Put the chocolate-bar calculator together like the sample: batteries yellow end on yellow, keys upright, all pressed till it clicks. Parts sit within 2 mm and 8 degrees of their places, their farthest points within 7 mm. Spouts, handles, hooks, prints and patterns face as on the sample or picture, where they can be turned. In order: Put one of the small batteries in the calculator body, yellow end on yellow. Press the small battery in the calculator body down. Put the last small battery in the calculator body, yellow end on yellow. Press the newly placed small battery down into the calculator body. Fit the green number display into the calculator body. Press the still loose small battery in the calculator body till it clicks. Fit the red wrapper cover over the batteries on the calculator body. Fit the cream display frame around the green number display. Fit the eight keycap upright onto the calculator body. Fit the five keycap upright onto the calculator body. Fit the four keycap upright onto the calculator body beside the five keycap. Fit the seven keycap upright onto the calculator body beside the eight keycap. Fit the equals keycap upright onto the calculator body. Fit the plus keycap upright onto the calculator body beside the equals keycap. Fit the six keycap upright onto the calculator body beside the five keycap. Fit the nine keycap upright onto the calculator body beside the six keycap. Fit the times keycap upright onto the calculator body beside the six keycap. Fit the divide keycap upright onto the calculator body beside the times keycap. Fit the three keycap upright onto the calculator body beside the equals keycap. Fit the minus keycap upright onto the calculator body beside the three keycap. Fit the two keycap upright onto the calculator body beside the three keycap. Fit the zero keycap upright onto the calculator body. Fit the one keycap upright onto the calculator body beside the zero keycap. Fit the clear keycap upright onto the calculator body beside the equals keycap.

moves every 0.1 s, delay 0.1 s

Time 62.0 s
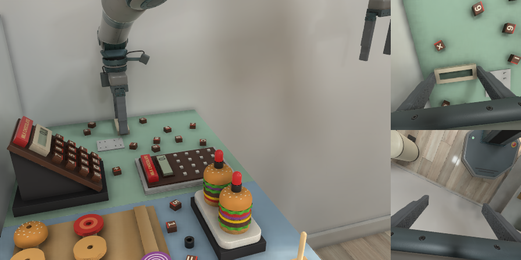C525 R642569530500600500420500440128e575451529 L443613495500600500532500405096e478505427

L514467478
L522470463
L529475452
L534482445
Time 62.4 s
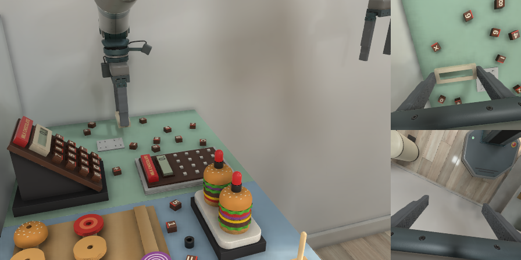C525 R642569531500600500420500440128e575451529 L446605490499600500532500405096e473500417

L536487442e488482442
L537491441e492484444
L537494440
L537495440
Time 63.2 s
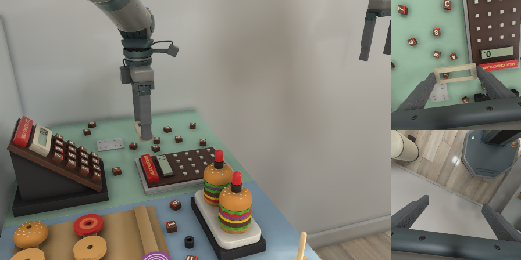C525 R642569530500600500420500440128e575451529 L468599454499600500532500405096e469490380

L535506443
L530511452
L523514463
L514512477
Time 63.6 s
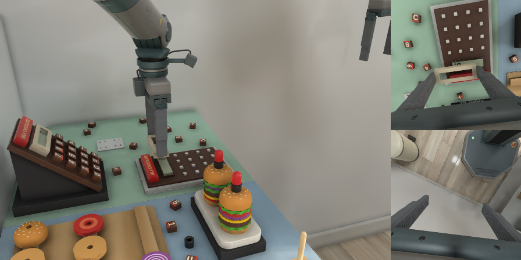C525 R642569530500600500420500440128e575451529 L478601437500600500532500405096e472486366

hold
hold
L502500499
L502499500
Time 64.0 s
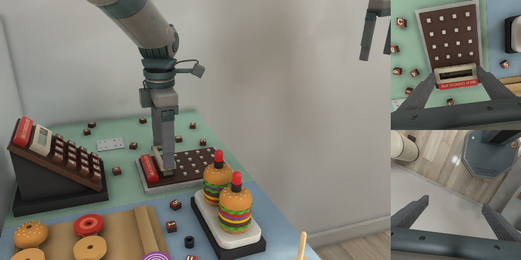C525 R642569530500600500420500440128e575451529 L482604431500600500532500405096e473486364

hold
L502499500
L503502499500500504500
L504504499501500507500
L505506498501501510500
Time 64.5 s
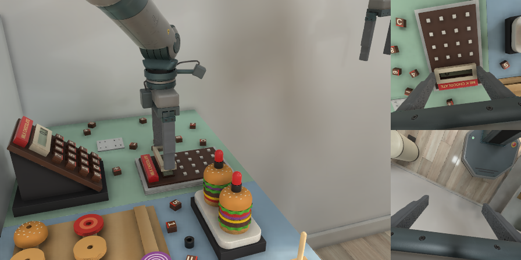C525 R642569530500600500420500440128e575451529 L482605431498600500532500405096e473487364

L505506498502501510500
L504506499501500508500
L503505500
L500503501
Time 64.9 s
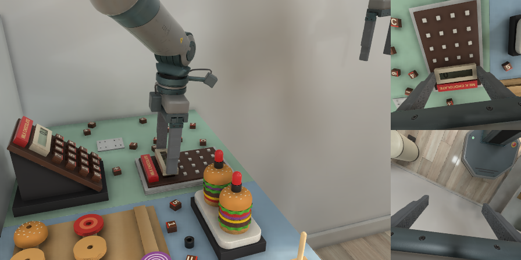C525 R642569530500600500420500440128e575451529 L483607431489599501531504405096e474489364

L498501501
L496500502
L496500502
L497501502500500497500
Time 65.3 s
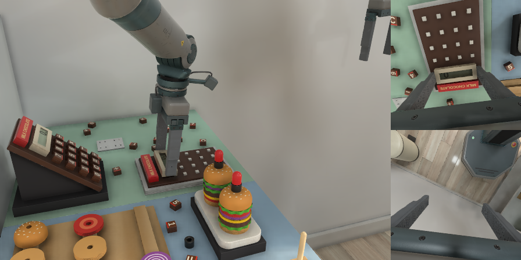C525 R642569530500600500420500440128e575451529 L482608431488599501531504405096e474490364

L499502501500500494500e497495505
L499502501500500491500
L500502500500500491500
L501501500500500493500
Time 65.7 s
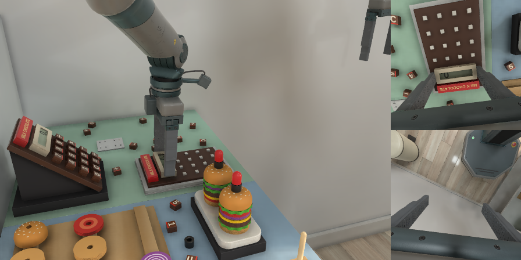C525 R642569530500600500420500440128e575451529 L482609431495600500532502405096e473489365

L503501499
L503500499
hold
hold
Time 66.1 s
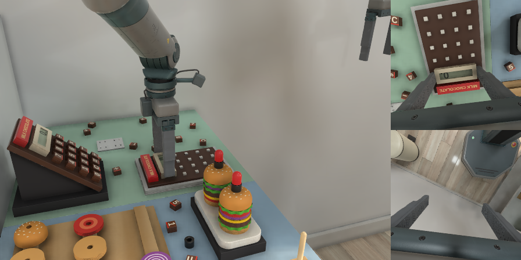C525 R642569530500600500420500440128e575451529 L482610431500600500532500405096e473488366

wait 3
L502502499
L502506499
L502509499
R501500500 L502510499
L502506499
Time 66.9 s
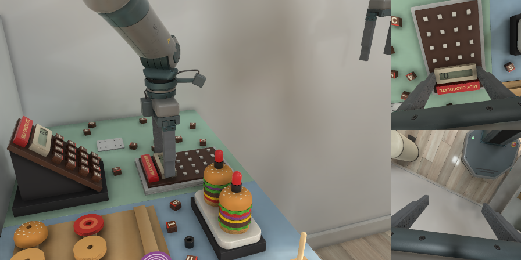C525 R643569530500600500420500440128e575451529 L482610431500600500532501405096e473488366

L502501499
L502500499
hold
hold
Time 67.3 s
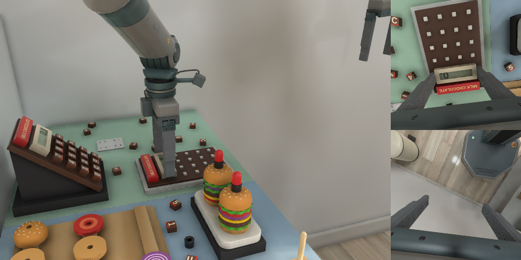C525 R642569531500600500420500440128e575451528 L482610431500600500532500405096e473488365

hold
L502504499
L502509499
L502513499
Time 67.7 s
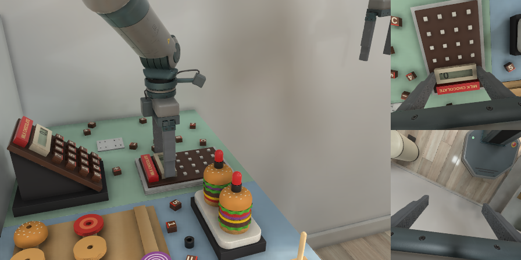C525 R642569530500600500420500440128e575451529 L482610431500600500532501405096e473488365

L502516499
L502509499
L502501499
L502499499
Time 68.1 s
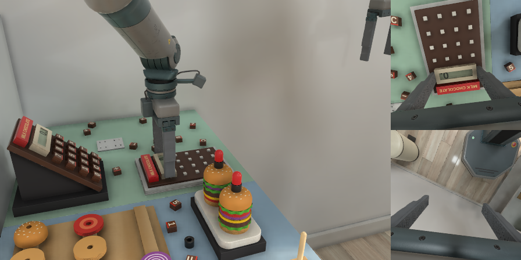C525 R643569530500600500420500440128e575451528 L482610431499600500532501405096e473489366

hold
hold
hold
hold
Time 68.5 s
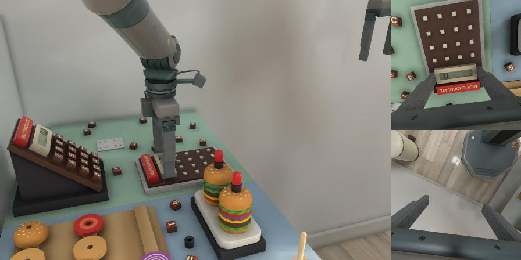C525 R642569531500600500420500440128e575451529 L482610431499600500532501405096e473489365

hold
hold
L502499500500500500513
hold
hold
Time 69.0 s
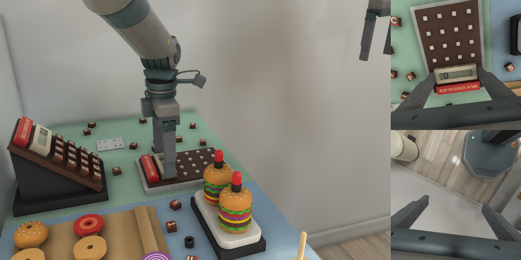C525 R642569530500600500420500441128e575451529 L482610431499600500532501405110e473489365

hold
L501497500
L501489500
L501480502
L503472512
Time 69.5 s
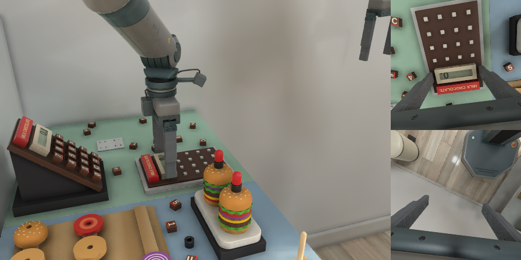C525 R642569531500600500420500440128e575451529 L482609431499600500532500405109e473488365

L506470526
L508474541
L510480554499501500500
L511486563
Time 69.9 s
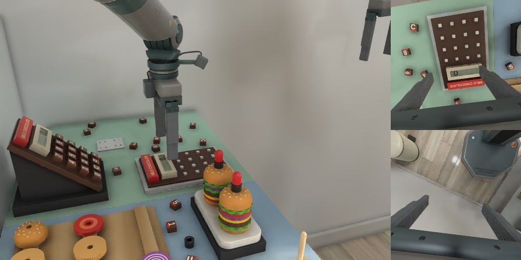C525 R642569530500600500420500440128e575451529 L483600439499600501532501405109e472487367

L512491566e495520556
L512494567500501500500
L512497565
L511503556
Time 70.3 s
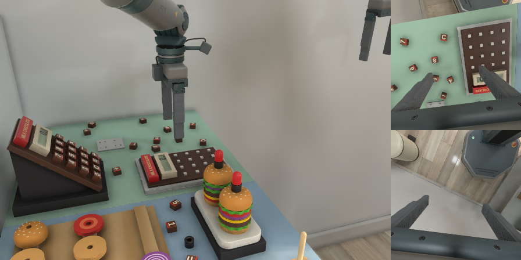C525 R642569531500600500420500440128e575451529 L486598460500600500531500405109e470493383

L509507544
L506507527
hold
L502501504
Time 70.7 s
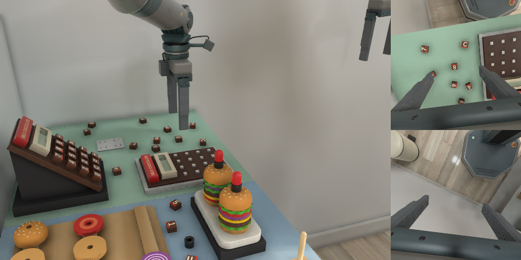C525 R642569531500600500420500440128e575451529 L488600473500600499531500405109e471498397

hold
hold
hold
L501504500500500500460
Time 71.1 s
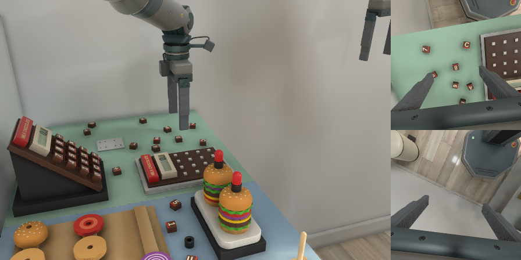C525 R642569530500600500420500440128e575451528 L488600474500600500531500405109e471499398

L501508500500500500460
L501512500500500500460
L501513500500500500460
L501513500
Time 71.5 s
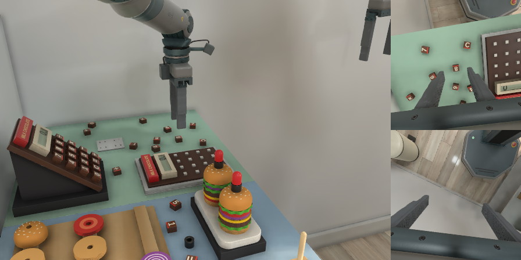C525 R642569531500600500420500440128e575451529 L488603474500600500531500405040e471500398

L501513500
L501513500
L501513500501499500500
L502513500
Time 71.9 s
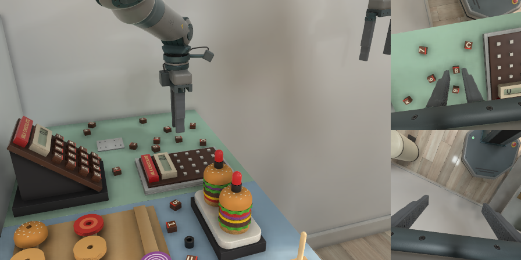C525 R642569531500600500420500440128e575451529 L488607474500600500531500405029e472502399

L501513500
L501515500
L501515500
L501512499
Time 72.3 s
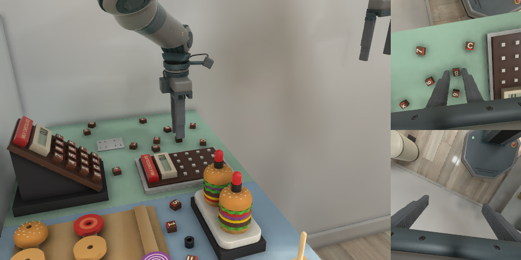C525 R642569530500600500420500440128e575451529 L488612474500600500531500405029e474504400

L501506499
hold
hold
hold
L501499500500500500471
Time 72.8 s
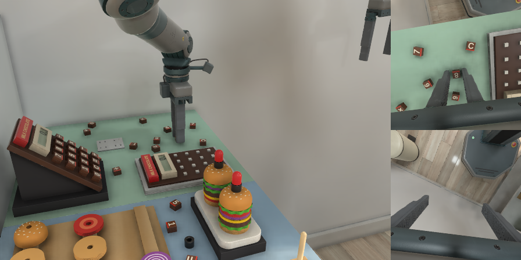C525 R642569531500600500420500440128e575451529 L488614474500600500531500405029e474506400

hold
hold
hold
L501494500
L501486500
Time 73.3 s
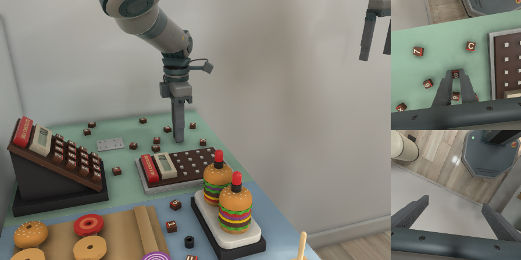C525 R642569530500600500420500440128e575451529 L488614474500600500531500405016e474506400

L502477493
L503472480499500500500
L504472464
L506477450
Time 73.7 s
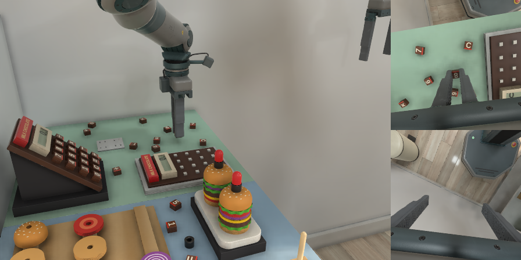C525 R642569531500600500420500440128e575451529 L488609472500600500531500405016e473503398

L507483439
L507489433
L507493432e499475448
L507497432
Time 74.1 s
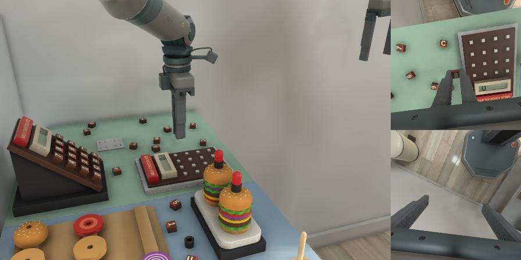C525 R642569530500600500420500440128e575451529 L490603455500600500531500405016e471496382

L507501438
L506506448500499500500
L505508463
L503506479
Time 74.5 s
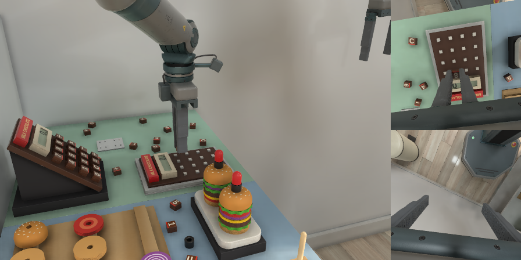C525 R642569530500600500420500440128e575451529 L492603436500600500531500405016e473489367

hold
hold
hold
hold
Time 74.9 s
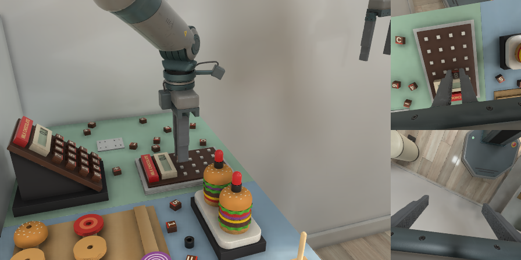C525 R642569530500600500420500440128e575451529 L492605431500600500532500405016e473488364

hold
L502506499
L502513499500501501500
L502518499
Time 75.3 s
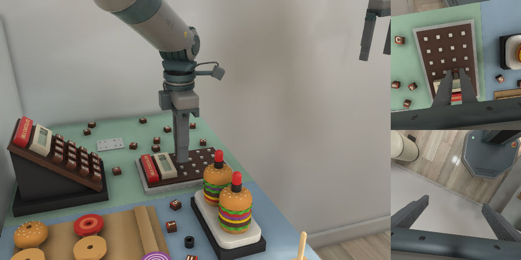C525 R642569530500600500420500440128e575451529 L493606430500600500532500405016e473488364

L501519499
L501519499
L501518499
L501509499
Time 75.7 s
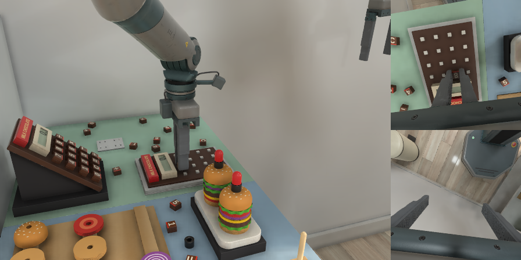C525 R643569531500600500420500440128e575451529 L492610430499600500531500405016e474491366

L501502499
L501500499
hold
L502500499
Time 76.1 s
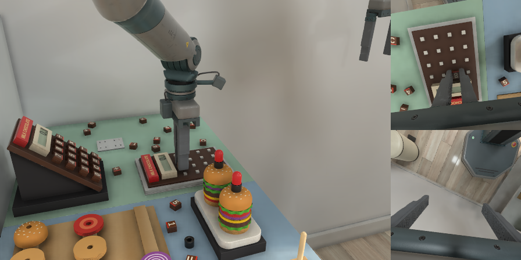C525 R642569531500600500420500440128e575451528 L492610430499600500531500405016e474492366

L502500499
hold
hold
L502500499500500500512
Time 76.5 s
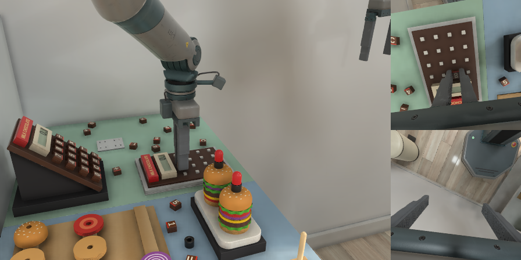C525 R642569531500600500420500440128e575451529 L492610430499600500531500405016e474492366

hold
hold
hold
L501497500
L502489500
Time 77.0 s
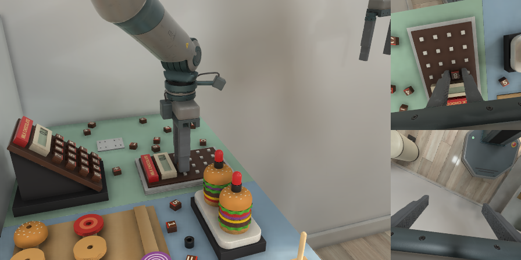C525 R642569530500600500420500440128e575451529 L492611430499600500531500405028e474492365

L499480498500499500500
L490476488500494500500
L479478473500487500500
L472485456500481500500
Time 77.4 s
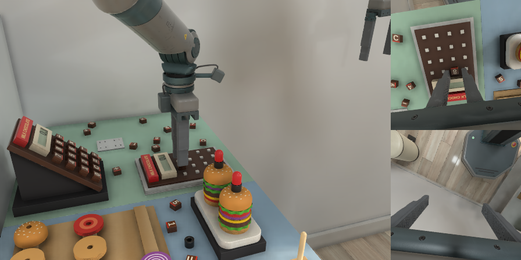C525 R642569531500600500420500440128e575451529 L491605429499600500534500406028e474489363

L472492443500478500500
L488497435500476500500
L507500433500476500500
L519505442500479500500
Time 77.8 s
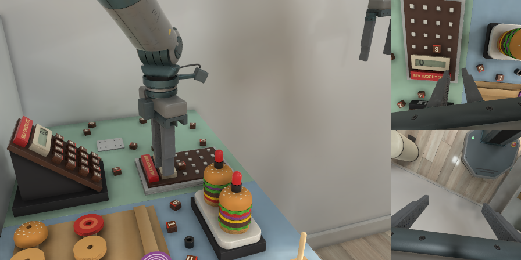C525 R642569530500600500420500440128e575451529 L484603411499600500555500417028e476478352

L521509456500483500500
L516509473500489500500
hold
hold
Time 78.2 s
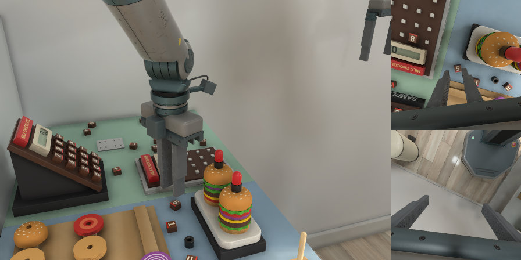C525 R643569530500600500420500441128e575451529 L490606398499600500569500428028e479473345

hold
hold
hold
L502509500500499500497
L501518500500498500500
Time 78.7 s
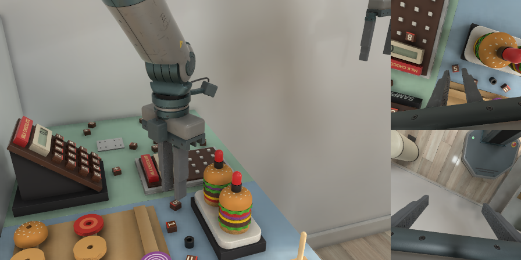C525 R642569530500600500420500440128e575451529 L490606397500600500570500429028e479473344

L501523500
L501521500
L501514499
hold
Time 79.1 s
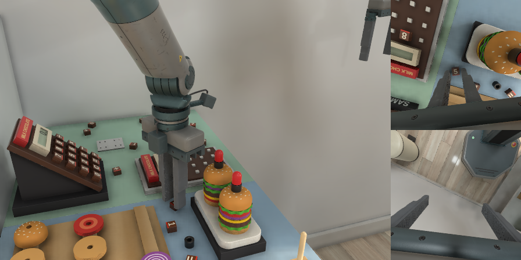C525 R642569531500600500420500440128e575451529 L490613397500600500571500430025e479478346

hold
hold
hold
L501499500500500500474
hold
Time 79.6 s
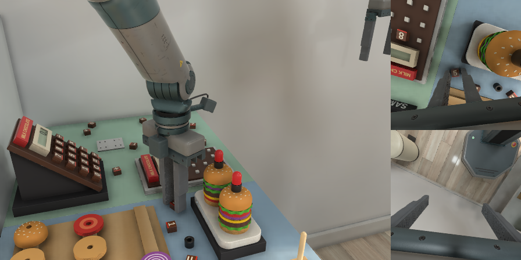C525 R642569530500600500420500440128e575451529 L490614397500600500571500430025e479479347

hold
hold
L502494500
L502486500
L501479502500493500500
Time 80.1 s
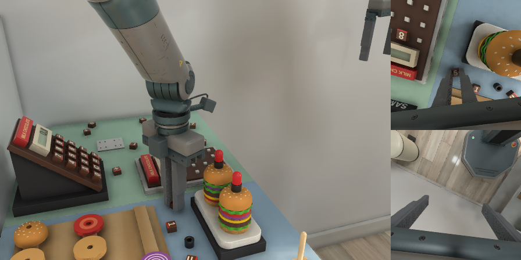C525 R642569530500600500420500440128e575451529 L490614397500600500571500430016e479479347

L499476506500479500500
L498478513500464500500
L495481520500452500500e496496506
L493486527500446500500e495503510
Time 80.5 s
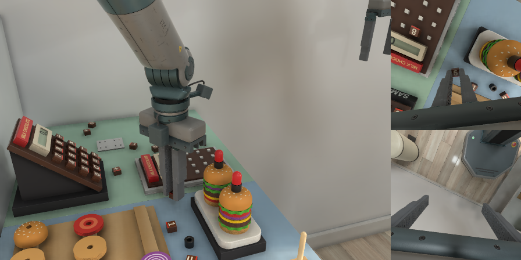C525 R642569530500600500420500440128e575451529 L490608399500600500582500443016e479475345

L492490531500443500500
L493494533500442500500
L495495534500442501500
L500496534500442501500
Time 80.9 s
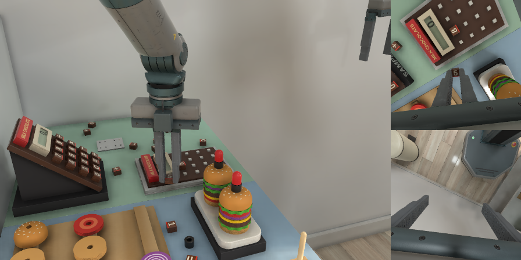C525 R642569531500600500420500440128e575451529 L487604408500600500600500499016e477477348

L504496534500441501500
L510496533501441501500
L515496531501441501500
L521497528501441501500
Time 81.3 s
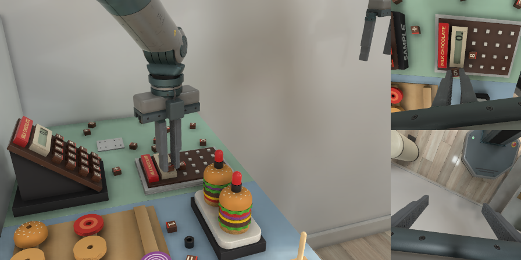C525 R642569531500600500420500440128e575451529 L487603418500600500581500559016e476483353

L525497526500441500500e501523516
L527499523500441500500e502524516
L527500523500441500500e503525516
L525503519500446500500e505526514
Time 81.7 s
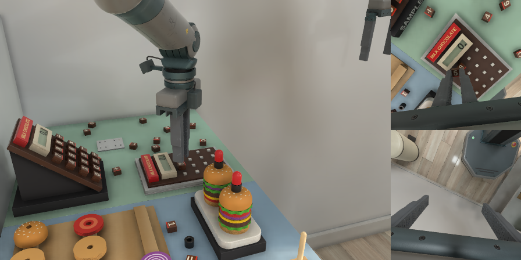C525 R642569530500600500420500440128e575451529 L493603427500600500530500595016e477490358

L520507515500453500500e506524511
L514508510500466500500e505519508
L508505505500479500500
L504502502
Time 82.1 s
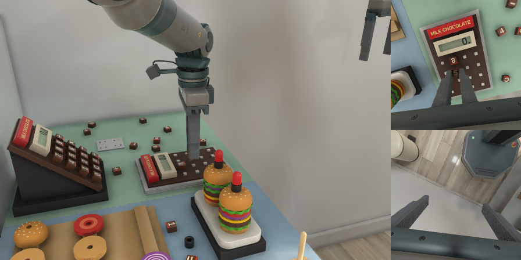C525 R642569531500600500420500440128e575451529 L500605433500600500477500597016e478497361

hold
hold
hold
hold
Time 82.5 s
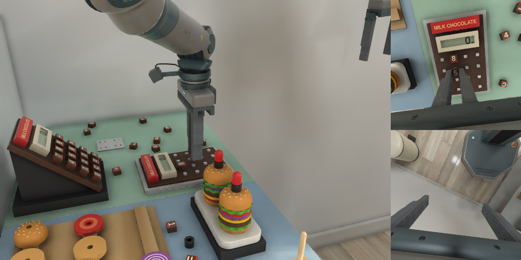C525 R642569530500600500420500440128e575451529 L500605433500600500469500595016e478499362

L501505500
L501511499
L501517499
L501519499501500501500
L501520500
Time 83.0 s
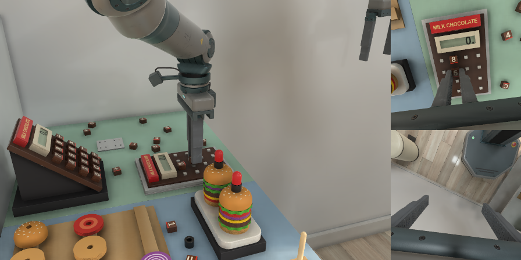C525 R642569530500600500420500440128e575451529 L500608433500600499469501595016e479500362

L501517500
L501509500
L501502500
L501500499
